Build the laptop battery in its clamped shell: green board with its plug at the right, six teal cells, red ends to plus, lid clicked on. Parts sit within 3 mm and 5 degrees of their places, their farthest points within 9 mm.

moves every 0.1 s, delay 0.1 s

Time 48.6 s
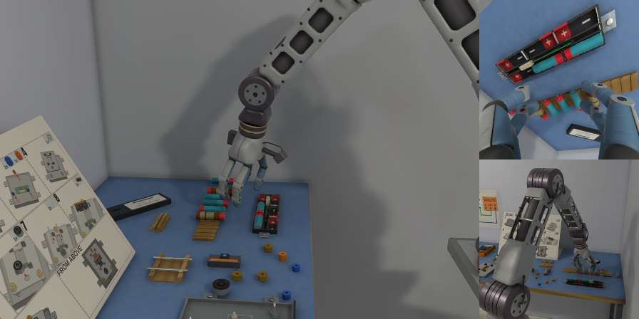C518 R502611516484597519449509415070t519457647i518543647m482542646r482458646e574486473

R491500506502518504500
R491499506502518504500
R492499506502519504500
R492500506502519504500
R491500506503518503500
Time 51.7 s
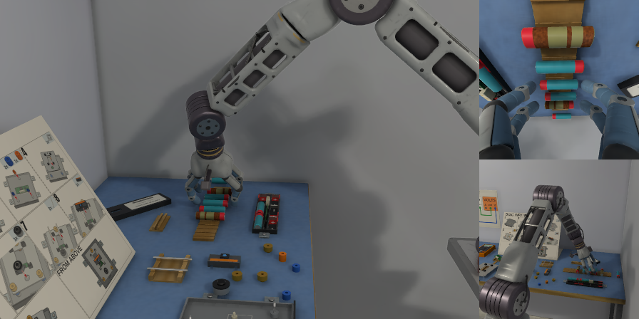C518 R487617526505588547401500510070t519457647i518543647m482542646r482458646e553503472

hold
R500501500t500503500i500497500m500496500r500504500
Rt500505500i500495500m500495500r500505500
Ri500495500m500495500r500505500
Rt500505500i500495500m500495500r500505500
hold
Rt500511498i500485498m500485498r500515498
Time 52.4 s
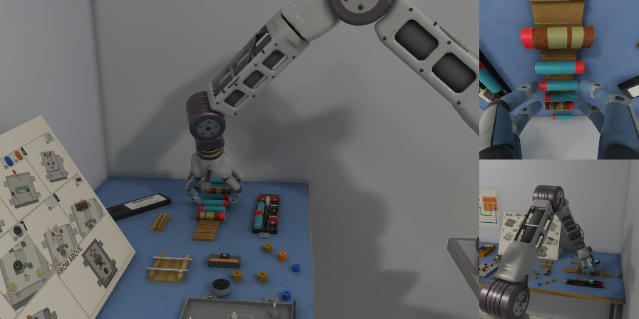C518 R487618526505588547401500510060t519462647i518538647m482537646r482463646e553503472

R500495500t500518496i500474494m500475494r500525494
R500489500500499500500t500518496i500473493m500477494r500524494
R502484501499496500500t500513497i500481496m500493498r500507498
R505483502498492501500t500509498i500487497m500507502r500493502
R508487504497487501500t500506499i500491498m500513504r500486504
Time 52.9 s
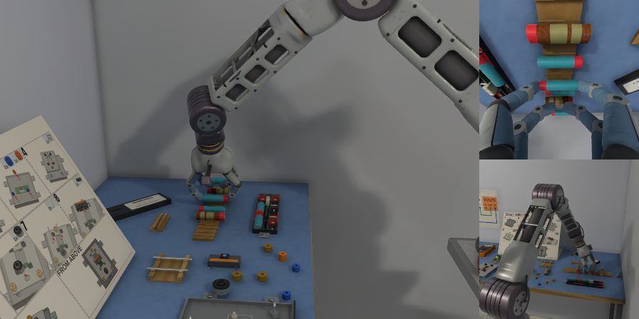C518 R487614526504589546400500508055t519465646i518535647m482513641r482487641e555500472

R510492505496483501500t500504499i500494499m500513503r500487503
R510497504496482501500t500503499i500495499m500510502r500490502
R510499504496482501500t500502500i500496500m500508501r500493501
R510500504496482500500t500502500i500498500r500494501
R510499505496482500500t500501500m500504501
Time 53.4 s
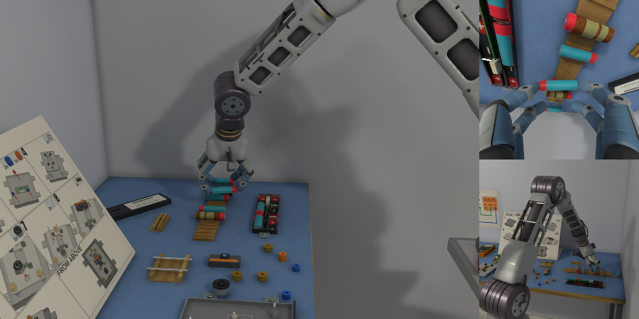C518 R491610528490591540402498481057t519463646i518536646m482528645r482471646e565492474

R509501504495482500500t500503499i500497499m500501500r500499500
R509500504495482500500t500505499i500493499m500497499r500504499
R510500504496482499500t500508499i500489498m500493498r500507498
R509500504496482499500m500493499r500507499
R509501503495482499500t500508500i500488499m500495500r500505500
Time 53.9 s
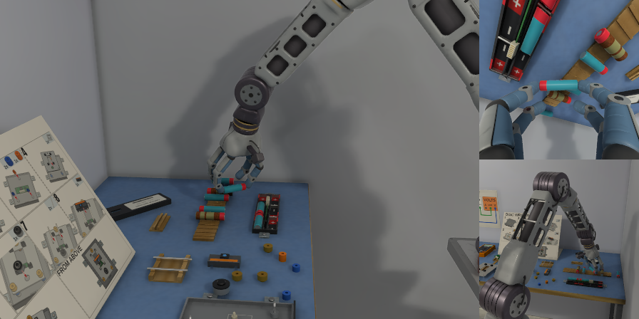C518 R497610530478594526415495447056t519464646i518536646m482529645r482471645e572489478

R509500503496481498500t500506500i500491499m500500501r500500501
R509500503496481498500t500505500i500493500m500503501r500497501
R509500503496482498500t500504500i500495500m500504501r500495501
R510501503496482498500m500504501
R509501502497481497500t500503499i500496499m500504500r500496500
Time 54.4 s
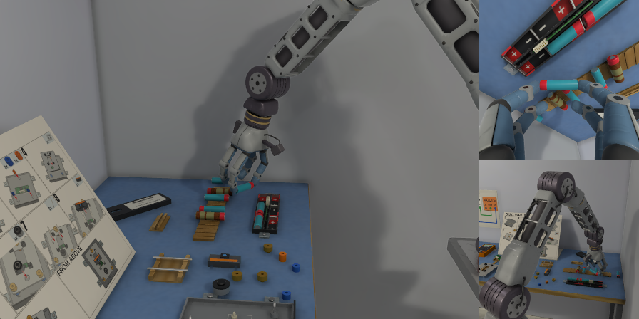C518 R502610531475596510437492422056t519464647i518536647m482528646r482472646e576488483

R509500503497481497500t500502499m500503500r500497500
R509500502497482497500i500496499
R510501503497482497500i500497500
R509502502497482497500t500504500i500495500m500499500r500501500
R508503502498484497500t500505500i500493500m500497500r500503500
